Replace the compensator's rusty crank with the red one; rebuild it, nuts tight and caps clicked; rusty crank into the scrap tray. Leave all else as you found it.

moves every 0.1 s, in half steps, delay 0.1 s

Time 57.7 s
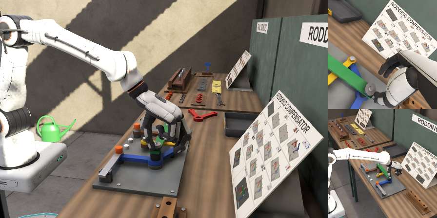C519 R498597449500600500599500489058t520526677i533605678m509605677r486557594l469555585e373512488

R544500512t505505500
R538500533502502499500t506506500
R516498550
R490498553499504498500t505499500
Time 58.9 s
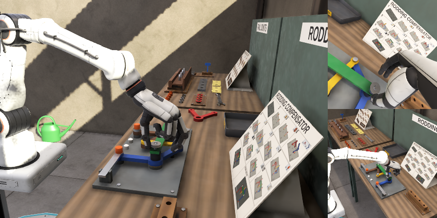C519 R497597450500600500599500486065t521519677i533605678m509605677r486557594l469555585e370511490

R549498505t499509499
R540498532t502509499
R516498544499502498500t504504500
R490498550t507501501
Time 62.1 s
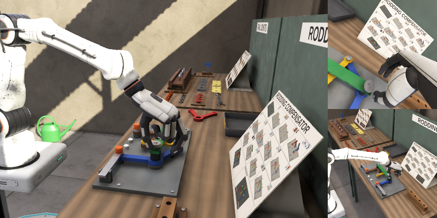C519 R493596450501600500598499481055t521528676i533605678m509605677r486557594l469555585e367510491

R475498548
R489498525
hold
hold
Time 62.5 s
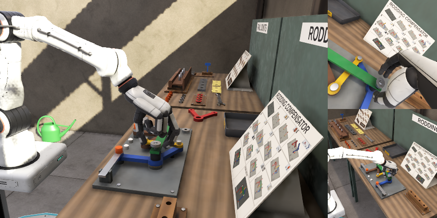C519 R490596456501600500598499481056t521528676i533605678m509605677r486557594l469555585e363509494

hold
hold
Rt500502501i500497500m500498501
Rt500504501i500494500m500496501
Rt500504500m500495500
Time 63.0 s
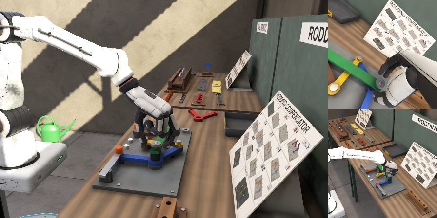C519 R490596456500600500598500481052t521530677i533602678m509604678r486557594l469555585e363509494

Rt500506500i500494500m500494500
Rt500506500i500494500m500494500
Ri500494500m500495500
Rt500505500i500494500m500494500
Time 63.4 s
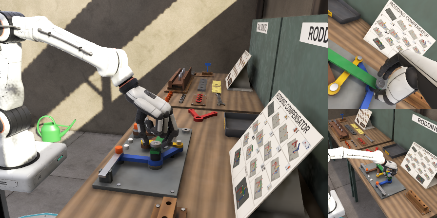C519 R490596456500600500598500481039t521536677i533595678m509597678r486557594l469555585e363509493

Rt500505500i500494500m500494500
Rt500506500i500494500m500494500
Rt500506500i500497500m500494500
Rt500504499i500497499m500498499
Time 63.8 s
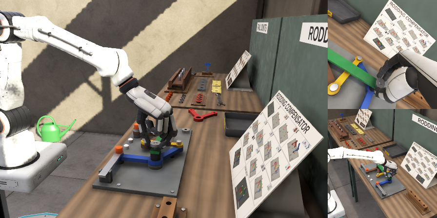C519 R491596456500600500598500481028t521541677i534589679m509591679r486557594l469555585e363509493

Rt501511497i499494498m500495497r500500497l501501497
Rt502517495i499491497m500492496r500500496l501501496
Rt502519494i498490497m500490496r500500496
R497496500t501519494i498489497m500489496r500500496l501501496
R497486500r500500496
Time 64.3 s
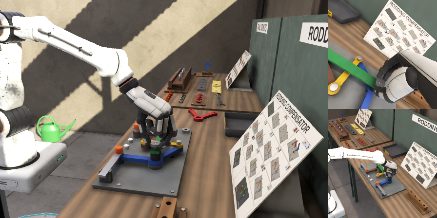C519 R490596456500600500598500481026t522543677i534588678m509591678r486557590l470556581e364509493

R497474500r500500496l501501497
R497464500r500501496l500501497
R502458496
R514462470r499501496l500501497
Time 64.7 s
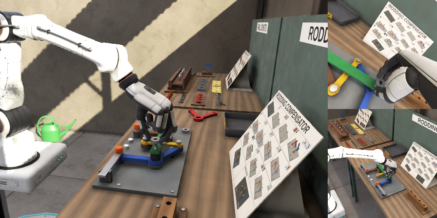C519 R490591456500600500598500481025t521543676i534588678m509590678r486557585l470557577e362509494

R530472440
R542488420r499501497l500501497
R544502416
R539532425r500502498l500501498
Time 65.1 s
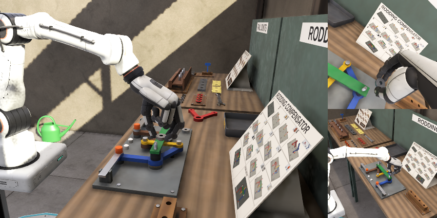C519 R497585445500600500598500481025t521542676i534588678m509590678r486558581l469559574e370511489

R529560441
R519580463
R509584482
R500580497
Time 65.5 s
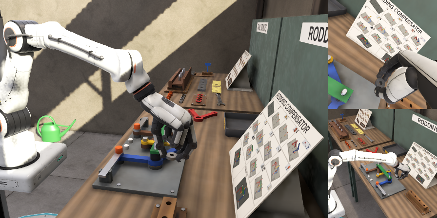C519 R504599431499600501598501481025t521542676i534588678m509590678r486560579l469560572e383517480

R497572503
R497550503
R497532503
hold
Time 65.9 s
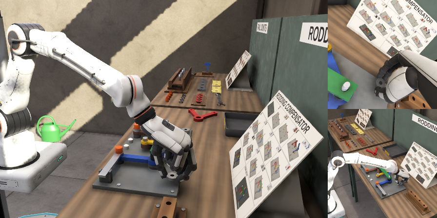C519 R504613431500600500598500481025t521542676i534588678m509590678r486560579l469560572e385518479

R498502501
hold
hold
Rt502515497i499493498m499493498r500501500
Rt501505499i500498499m500497499
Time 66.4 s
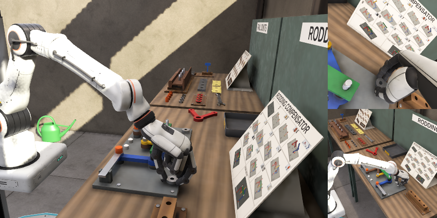C519 R504614431500600500598500481025t521542676i534588678m509590678r486560579l469560572e385518479

R498496501t500499500i500501500m500501500r500499500
R498492501t500499500i500501500r500499500
R498474501t500499500i500502500m500502500
R498450501t500498500i500502500m500502500
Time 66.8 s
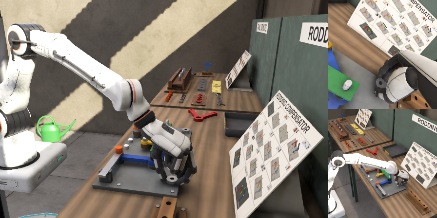C519 R504614431500600500598500481029t521540677i534589678m509592678r486559580l469560572e385518479

R498422504t500495500i500507500m500506500r500500502l500499502
R496410514t500493500i500510500m500508500r500497504
R493410538r500498508l501497507
R489424564r500499506l501498504
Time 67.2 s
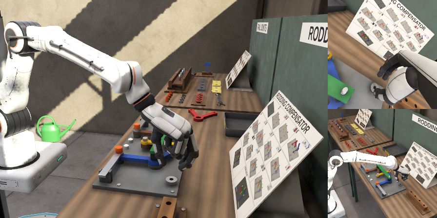C519 R504599432501600500598499481040t521536677i534596678m509597678r486559582l469559573e381516481

R486452588r500500504l501498508
R485482602r500500503
R484498608l501499505
R483498606r500500503
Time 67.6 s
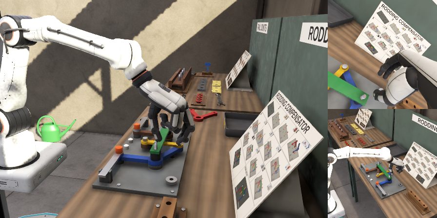C519 R501589453501600500598499481046t521533677i534600678m509601678r486557589l470556582e370511492

R481498608r500500503l500500502
R482504605r499500503l500500501
R486524591
R489540570
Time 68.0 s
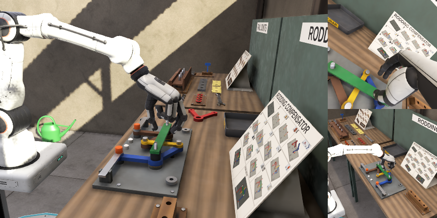C519 R498589474501600500598499480046t521533677i534600678m509601678r486557592l470555585e364509496

R494536539r500500501
R498518513
R499506498
hold
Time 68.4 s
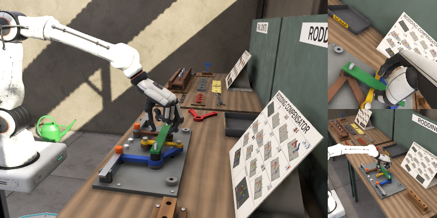C519 R496596484501600500598499481046t521533677i534600678m509601678r486557594l470555585e363508498

hold
hold
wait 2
R497498497
hold
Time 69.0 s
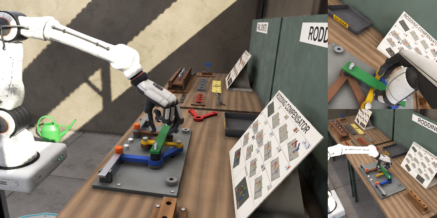C519 R496596483500600500598500481046t521533677i534600678m509601678r486557594l470555585e363509498

hold
hold
R497514500t500506500i500494500m500494500
R497530500t500512500i500488500m500488500
R499528498t500506499i499497499m499497499
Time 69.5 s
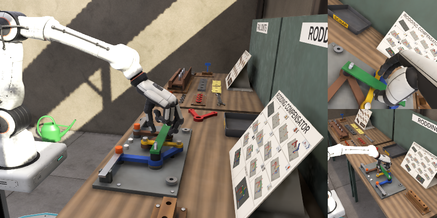C519 R496597483500600500598500481044t521534677i534599678m509599678r486557594l470555585e363509498

R499514498t501520495i498490498m499491497r500501497l501501497
Rt503532489i498485495m499485494r500500496l501501496
Rt504540484i498479493m499480492r500500496
Rt505541484i497479493m499480492r500500496l501501496
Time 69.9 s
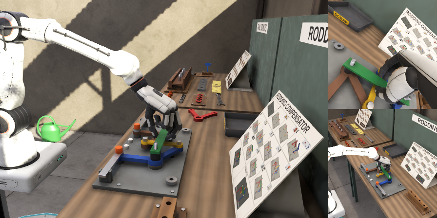C519 R496601483500600500598500481027t521544676i533592678m509592677r486557591l470556582e365509498

Rr500500496
Rt504539484r500501496l501501497
Rt504537486i498481494m500482493r500501496l500501497
Rt504534487i498482494m500483493r500501496l500501497
